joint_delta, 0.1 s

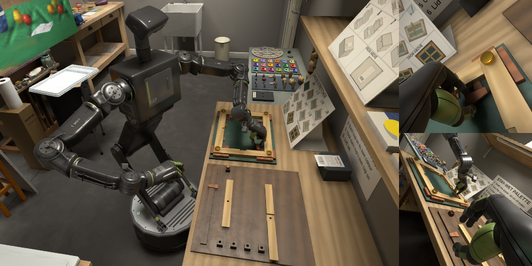R joints 41 77 -58 105 147 -52 -89, 384 -222 152, 8 50 -86, 14 85 51, 36, tips 15 22 124, 24 72 125, 6 72 125, -10 40 66, -22 39 59. L joints 67 51 -92 107 33 -85 102, 488 280 43, -2 5 -100, -79 -61 -1, 8, tips 15 -30 125, 15 -64 126, 6 -43 69, -10 -41 61, -21 -40 55. Torso joints 443. Base. Camera 933 -697 926, -52 60 -61, 77 64 -3

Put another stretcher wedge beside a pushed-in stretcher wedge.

R500500500500500500500499t500500500i500500500m500501500r500500500l500500500 L498494501489500502501492t501494498i500505499m500500500r500500500l501500501 B500500500
